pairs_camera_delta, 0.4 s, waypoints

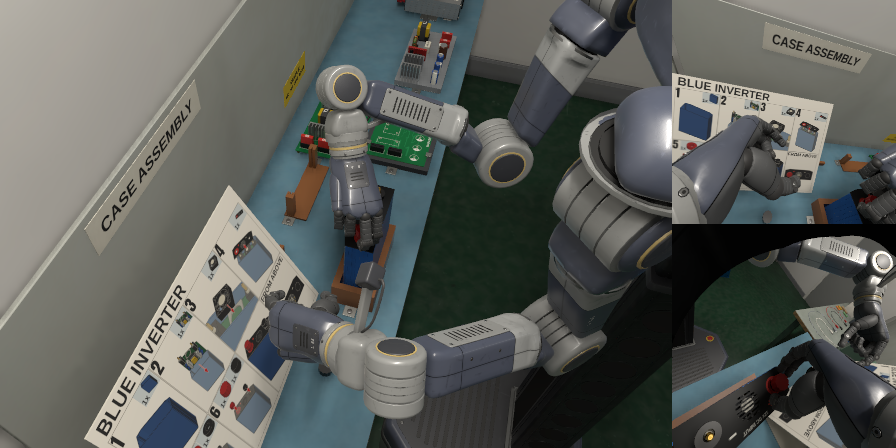R 44 8 945, -2 62 79, 24 77 -60, 33, tips 15 23 125, 23 70 125, 6 71 126, -10 40 66, -21 39 60. L -48 104 806, 1 -20 98, 100 3 0, 32, tips 15 -14 124, 15 -79 126, 6 -44 74, -10 -40 66, -22 -39 60. Base. Camera 950, 2 -62 -79

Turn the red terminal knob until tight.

R: position x=+1 y=+0 z=+0 rotation rx=+0.6 ry=-14.0 rz=-17.5 grip=-1 thumb thumb_x=+0 thumb_y=+0 thumb_z=+0 middle middle_x=+0 middle_y=+0 middle_z=+0 ring ring_x=+0 ring_y=+0 ring_z=+0 little little_x=+0 little_y=+0 little_z=+0 | L: position x=+1 y=-1 z=+0 rotation rx=+0.0 ry=+0.0 rz=+0.0 grip=+1 thumb thumb_x=+0 thumb_y=+0 thumb_z=+0 index index_x=+0 index_y=+0 index_z=+0 middle middle_x=+0 middle_y=+1 middle_z=-1 ring ring_x=+0 ring_y=+0 ring_z=+0 little little_x=+0 little_y=+0 little_z=+0 | base forward=+0 left=+0 turn_left=+0.0
